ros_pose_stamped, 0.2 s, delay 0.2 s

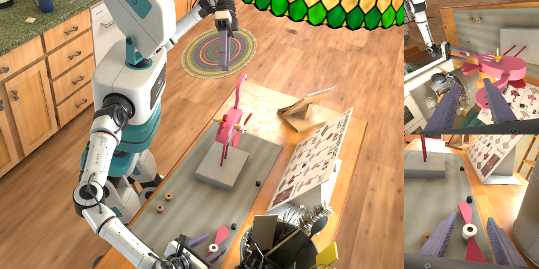R 466 -496 62, 44 78 -44, 87 -49 0, 58. L 382 -40 422, 17 -72 -67, 16 69 -71, 45. Base. Camera 480 -1229 1148, -9 75 -66, 98 20 9
right_pose: {position: {x: 0.4664, y: -0.4957, z: 0.0622}, orientation: {x: -0.732, y: -0.431, z: -0.456, w: 0.267}}
right_gripper: {position: 0.0582}
left_pose: {position: {x: 0.3818, y: -0.0397, z: 0.4219}, orientation: {x: 0.040, y: 0.912, z: -0.392, w: 0.112}}
left_gripper: {position: 0.0449}
base: {forward: 0.0000, left: 0.0000, turn_left: 0.000}

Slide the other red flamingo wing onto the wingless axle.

right_pose: {position: {x: 0.4664, y: -0.4957, z: 0.0415}, orientation: {x: -0.732, y: -0.431, z: -0.456, w: 0.266}}
left_pose: {position: {x: 0.3817, y: -0.0396, z: 0.4220}, orientation: {x: 0.040, y: 0.912, z: -0.392, w: 0.112}}
base: {forward: -0.0001, left: 0.0001, turn_left: 0.000}
